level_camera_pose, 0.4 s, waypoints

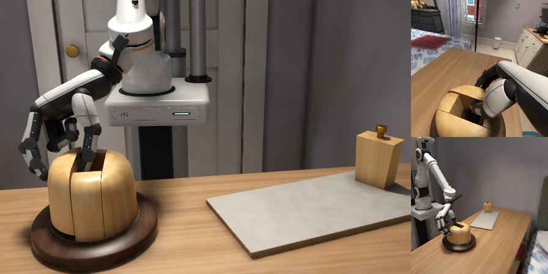R -261 329 748, 6 88 -47, -99 0 -12, 43, tips 21 33 177, 33 97 178, 9 97 178, -14 61 79, -31 59 72. Camera 449, 0 34 94, 100 1 0
R435582437506588453401500488043t500500500i500500500m500500500r500500500l500500500

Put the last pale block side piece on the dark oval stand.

R435584437506588453401500488028t502525494i499489497m500488495r499500500l501500501
